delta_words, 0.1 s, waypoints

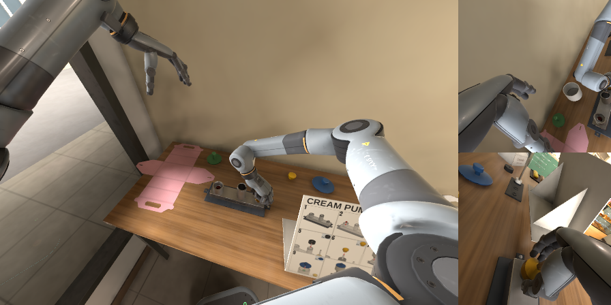R 138 610 360, 0 100 1, 79 1 -62, 42, tips 17 17 123, 26 76 124, 6 76 124, -13 40 66. L -180 169 473, 1 100 0, -75 0 -67, 96, tips 17 13 122, 29 -106 123, 6 -107 125, -18 -107 121. Base. Camera 1503, 0 69 73, 100 0 0

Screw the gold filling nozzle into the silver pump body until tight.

R left 1 ccw 25 close 1t499500500i500500500m500501500r500500500 L right 1 up 1 tipaway 0 B500500499
